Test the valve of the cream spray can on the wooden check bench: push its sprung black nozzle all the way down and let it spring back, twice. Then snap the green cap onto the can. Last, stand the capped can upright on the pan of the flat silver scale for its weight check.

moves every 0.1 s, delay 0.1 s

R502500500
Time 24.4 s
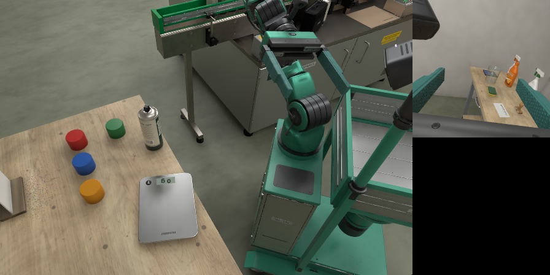C549 R559596367522512403404486476128e556621530

R502499500
hold
R501498500500501501500
R500497500501502501500
R499497501501502501500
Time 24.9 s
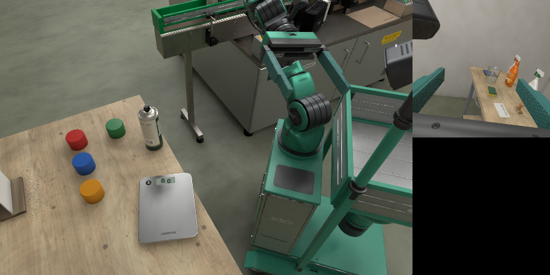C549 R559596367521512403404485477128e558620530

R498497501501502501500
R498496501501503502500e508501504
R499496501502504502500e513498504
R498495502502505502500e514498504
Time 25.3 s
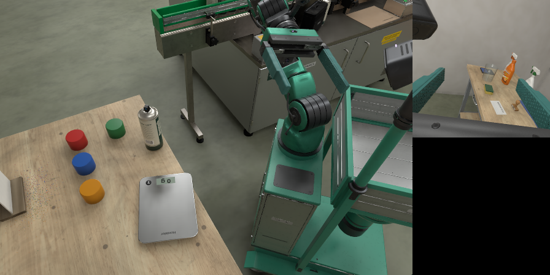C549 R558595368518514403403484480128e563618530

R497494502502505503500e514498504
R496495501502505503500e516496503
R496495501503506503500e518495502
R496494502503506503500e520494502
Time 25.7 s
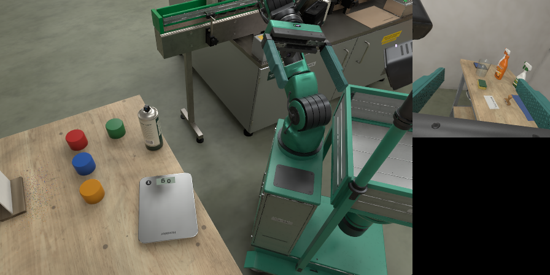C549 R556593368510518402403481486128e571614531

R496493502503507503500e522492500
R495494501503507503500e523492499
R495494501504508504500e524490497
R495495500505508504500e526489495
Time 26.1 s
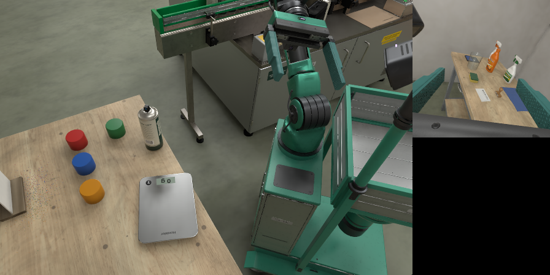C549 R554591369501522402403478494128e580610530

R494495500505509503500e527488493
R493495499505509503500e527487491
R493495499505509503500e528487489
R492496498505509503500e528486486
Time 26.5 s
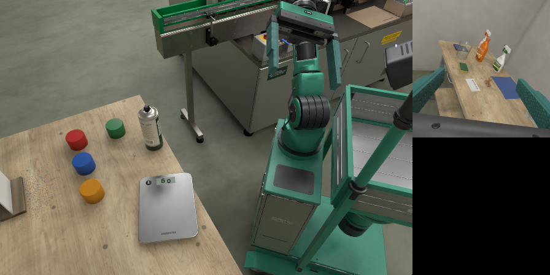C549 R550589369486529405404472505128e597602525

R491497498506510503500e528485484
R491498497506510503500e527484481
R490499496507510502500e527484478
R487500496507510501500e526483475
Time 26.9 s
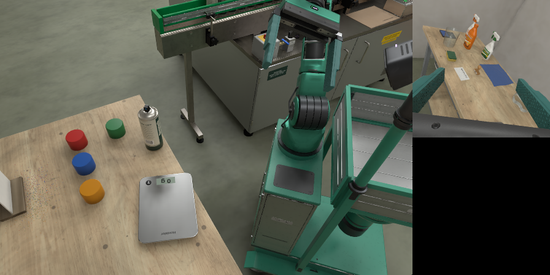C549 R546589369473536411407468516128e611595516

R486501496507511501500e524483472
R485502495507511501500e522483471
R484503494507511501500e520483467
R482505495507511500500e517483465
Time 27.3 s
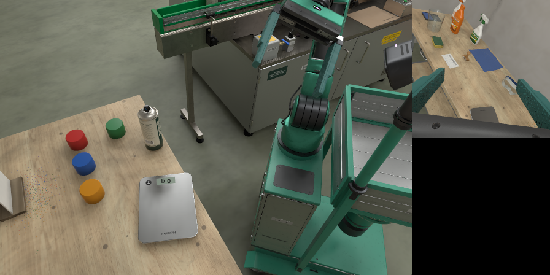C549 R541589367461543419410465525128e620590507

R481506495507511500500e514483464
R479508495507511499500e510483462
R476509496507511498500e507483460
R475510497507511498500e503484459
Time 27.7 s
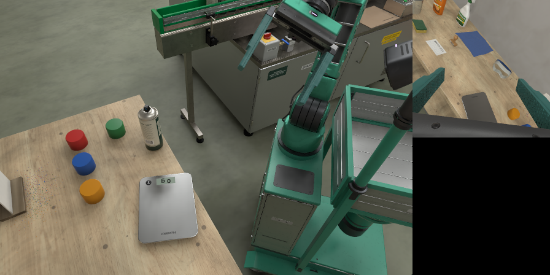C549 R532592365449551431414462535128e628584493

R474511498507511498500e500484459
R473513499507511497500e496485459
R470514501506511496500e492486459
R469515502506511496500e488486459
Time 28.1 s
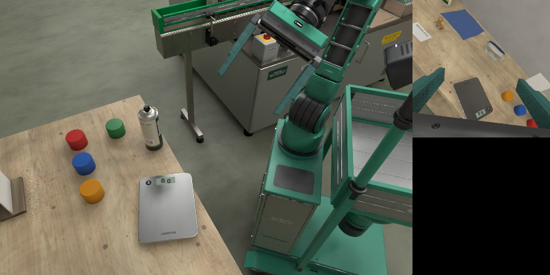C549 R519597365441561446419462545128e631577473

R468516504505511495500e485487461
R469517506505511495500e482489463
R468517508505511495500e478489464
R468517510504510494500e475490466
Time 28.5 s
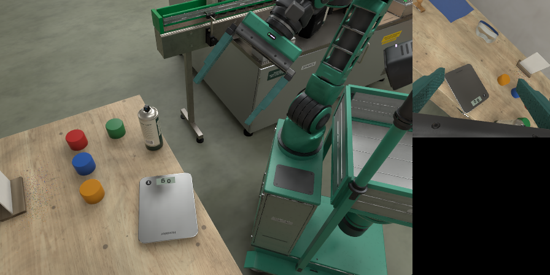C549 R505605367439568461425464555128e627573459

R467518512503510494500e472491469
R468519514503510494500e469492472
R469519515503510494500e467493474
R469518517502510494500e465494477
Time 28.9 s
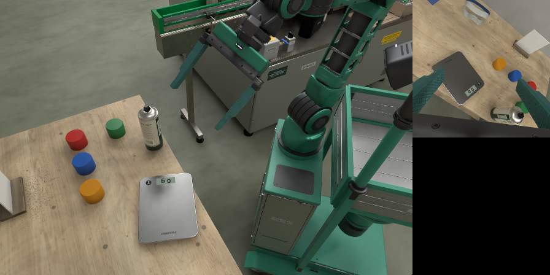C549 R491613372441576473430468564128e619571448

R469518519502510494500e463495480
R471518521501510494500e462496484
R473518521500509494500e462497488
R473518523500509493500e460498490
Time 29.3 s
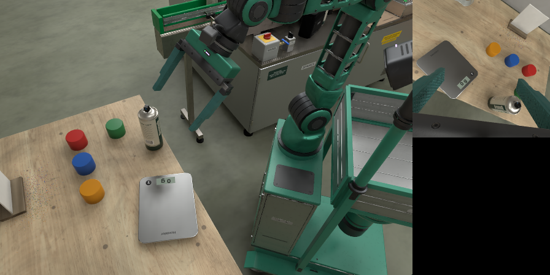C549 R478620381445581483437473573128e608570442

R475516524500509494500
R476516525499509494500
R479515525499508494500
R480514525499508494500
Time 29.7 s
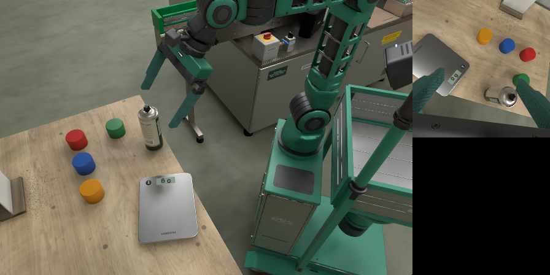C549 R468628391451586488444479580128e598569440

R481513526498508495500
R483514526498508495500
R485511525498507496500e464503507
R485511523498507496500
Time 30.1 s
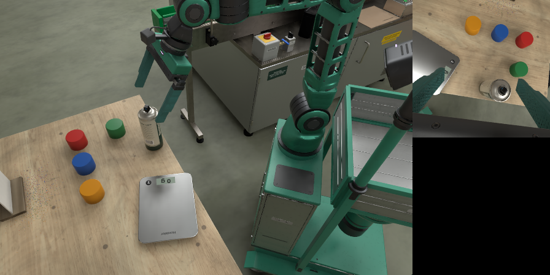C549 R460634401457590491452485587128e590570441

R486509527497507496500
R486511527497507495500
R492507521498505496500
R491508522498506497500e469506515
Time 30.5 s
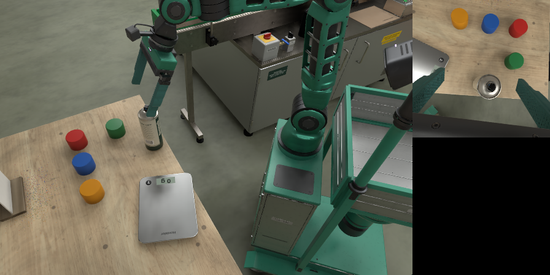C549 R454638411462592492459491591128e582571444

R493506520498505498500
R494505519497505498500
R496504515498504498500
R496503514498503498500
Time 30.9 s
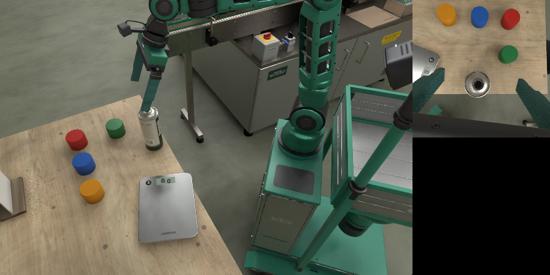C549 R450641419465593491466496594128e578571447

R497504512498503498500
R498502512
R499501509499502499500
R499501507499502499500e478506512
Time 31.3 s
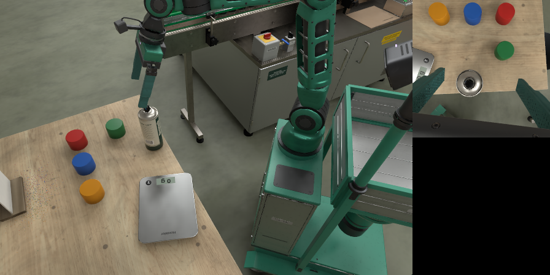C549 R448643424467594491469499595128e576572449

R500501505
hold
hold
R502499501
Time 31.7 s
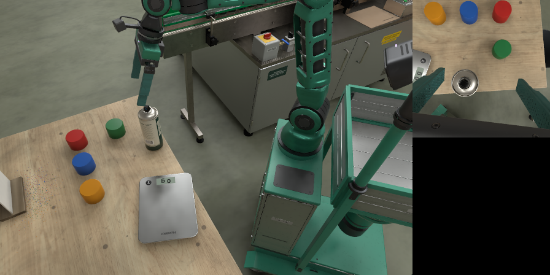C549 R448643426468594490471500596128e575572451

hold
R503498501
R504497501
hold
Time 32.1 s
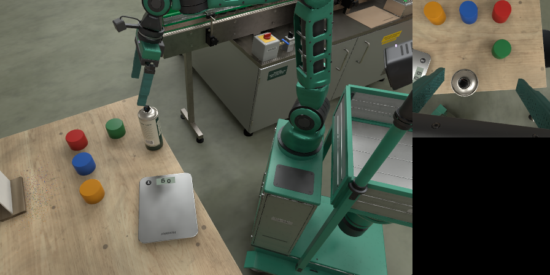C549 R448643426467594490471500596128e575572451

hold
hold
R506505492500499500460
R509510483499497500460
R511512478499496500460
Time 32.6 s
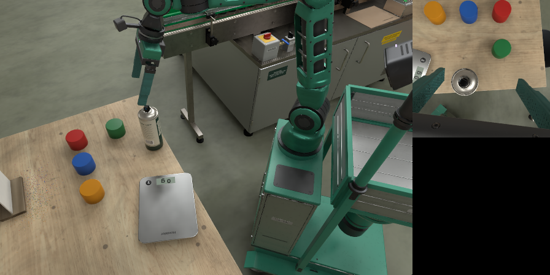C549 R448644426468594490471500596128e576572450

R509511482500497500460
R506506488500498500460
R503502496500499500460
R502499501500500500460
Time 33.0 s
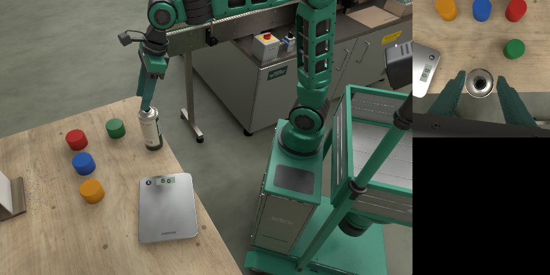C549 R451649418468594489466500594034e576572449

R502499500500500500470
hold
hold
R502499501
R502501501
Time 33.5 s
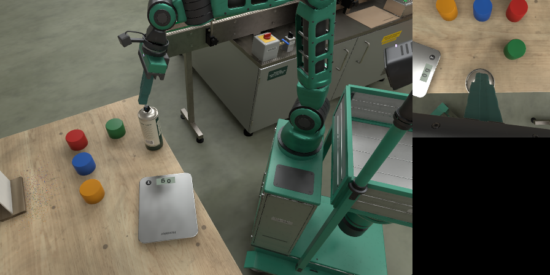C549 R451649418469594489466500594000e576572449

R502502500
R502502500
R502503500
R502504501
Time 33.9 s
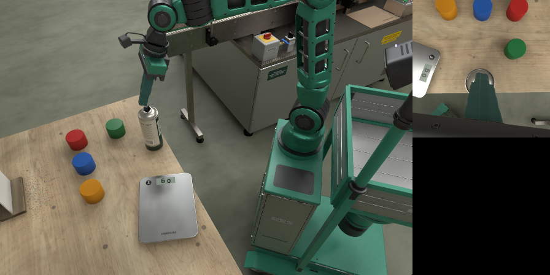C549 R451650418469594489466500594000e576572450

R502505500
R502505500
R502504500
R502505500
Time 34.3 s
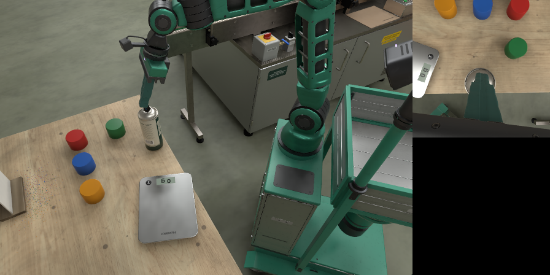C549 R452652418468594489466500594000e576572450

R502507500
R502509500
R502510500
R502513500
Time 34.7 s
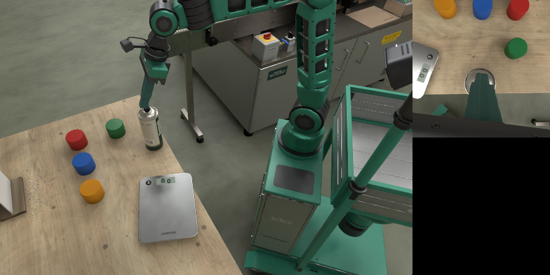C549 R452653418468594489466500594000e576572449

R502515500
R502500500500500499500
hold
hold
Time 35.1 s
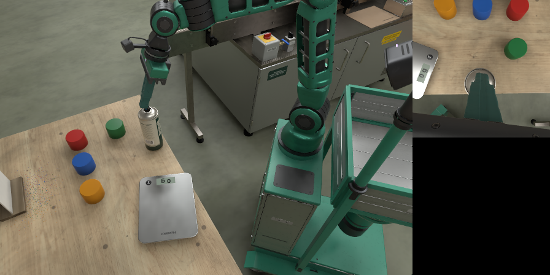C549 R452652418468594489466499594000e577572449

hold
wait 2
R502497500
R502494500499500500500
R501493500
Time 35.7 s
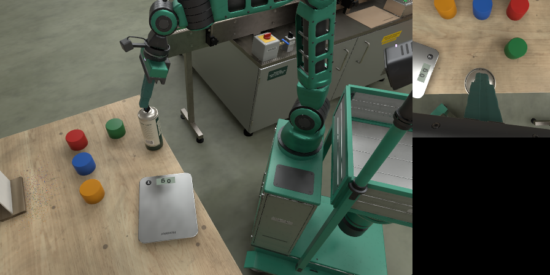C549 R452652418468594489466500594000e576572450

hold
R502501500
R502504500
R502505500
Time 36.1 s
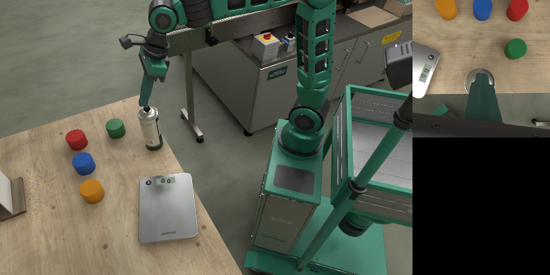C549 R452652418468594488466500594000e576572450

R502505500
R502506500
R502508500
R502511500
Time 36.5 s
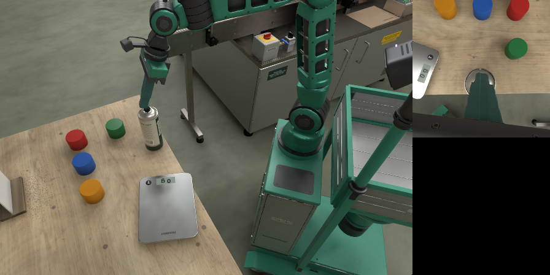C549 R451653418468594488466500594000e577572450

R502513500
R502514500
R502512500
R502497500
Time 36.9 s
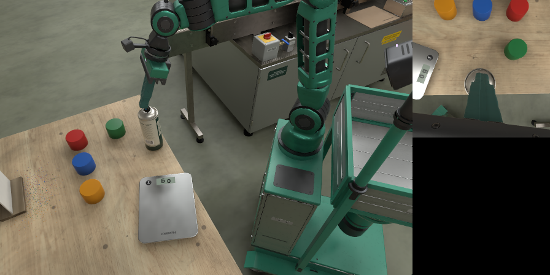C549 R451653418467594488466500594000e577572449

R502482500
R502481500
R502488500
hold
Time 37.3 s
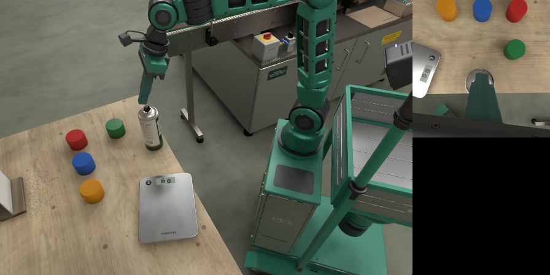C549 R452648418468594488466500594000e577572449

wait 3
R502498500
hold
hold
R502498500
hold
hold
R494500504500499500540
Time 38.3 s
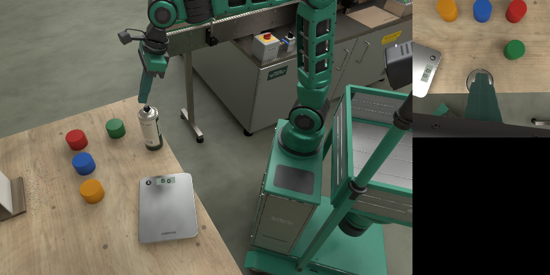C549 R451648418468594488466500594000e577572449

R485501508500499500540
R473504513500499500540
R466506516500498500540
R461513520500497500540
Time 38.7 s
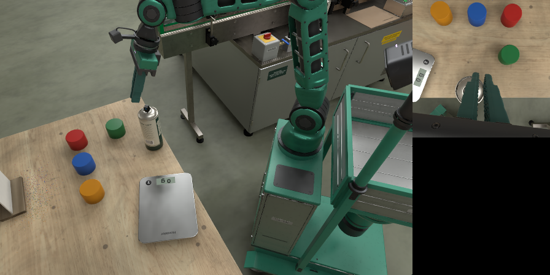C549 R441649423469594488464500593039e566575453

R460518520500496501540
R462525518500495502540
R465532516500495501514
R472538514500495501500
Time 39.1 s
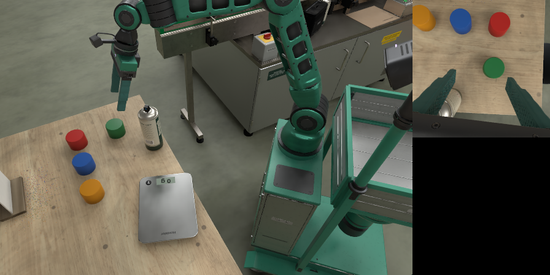C549 R425660431469594486458500591092e550582457

R479543511500496501500
R486543508500497502500
R491540504500497501500
R495532503
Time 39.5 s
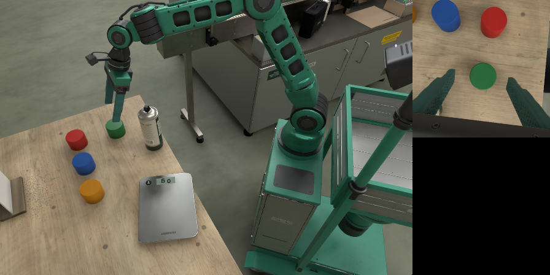C549 R417678434470594484453500588092e541587461

R498522501499499501500
R500510500
hold
hold
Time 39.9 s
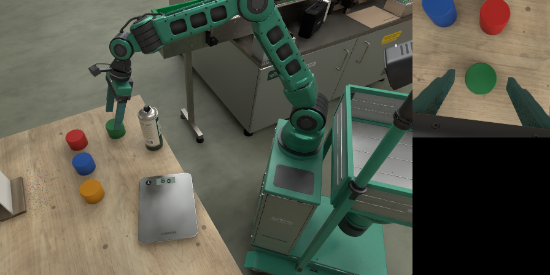C549 R417684434469594483452500588092e539589463

hold
R501506500
R500514499
R498522499
R498524498501500500500
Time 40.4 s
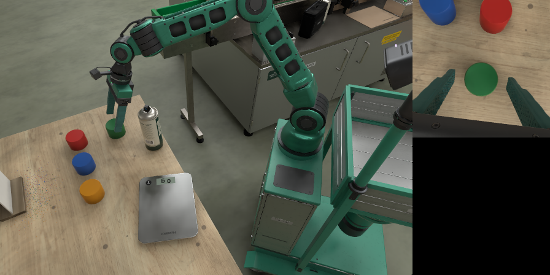C549 R416689434469594483452500588092e537590463

R499523499
R500516498
R500508500
hold
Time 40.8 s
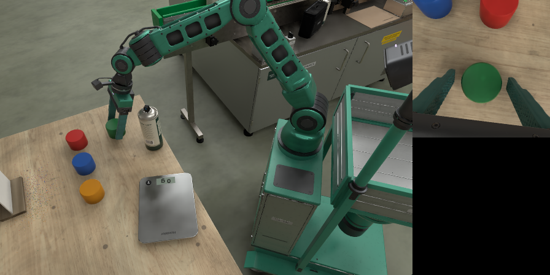C549 R415697434469594484452500588092e534592464

R501499500
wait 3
R501499499500500500464
hold
hold
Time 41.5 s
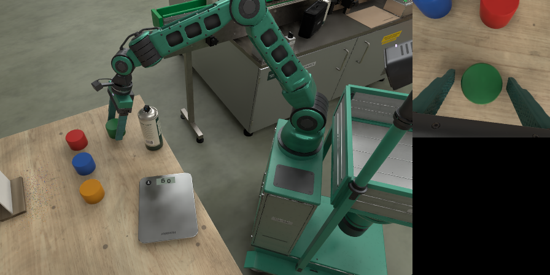C549 R415697434469594484452500588092e534592464

R502498500
hold
hold
R501499500
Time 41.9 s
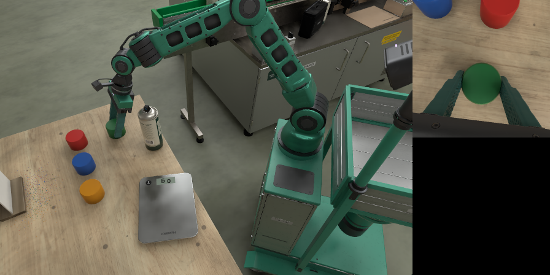C549 R415697434469594484452500588060e534592463

hold
R501493500
R502484500
R502471499500501500500
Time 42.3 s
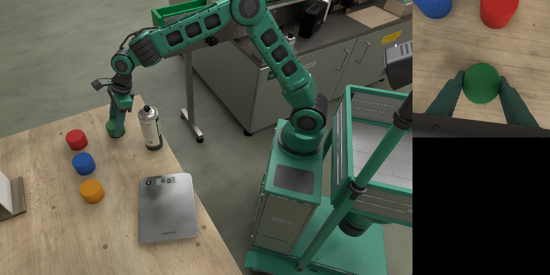C549 R415695434469594484452500588059e535592463

R502460499500502500500
R503451499500502500500
R503445500500502500500
R503444498500502500500
